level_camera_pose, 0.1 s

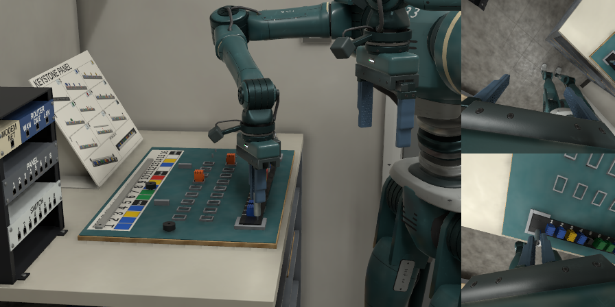R 45 530 1429, 0 100 0, -38 0 93, 12. L 228 306 1106, 0 100 0, -30 0 95, 110. Base. Camera 1487, -1 30 96, 100 2 0
R511633607500600500462500593012 L557577526500600500470500595110 B500500500

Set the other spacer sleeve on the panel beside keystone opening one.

R511635607499600500462500593000 L557577527
